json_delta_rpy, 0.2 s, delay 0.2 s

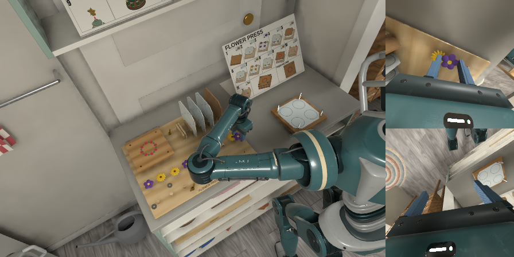R 287 -205 321, 0 0 -100, 0 100 0, 110. L 340 349 50, 1 0 -100, -86 -52 0, 39. Base. Camera -301 538 980, 62 0 -79, -15 -98 -12

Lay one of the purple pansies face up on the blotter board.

{"left": {"position": {"x": 7.4, "y": -41.4, "z": 2.6}, "grip": 0.34}}
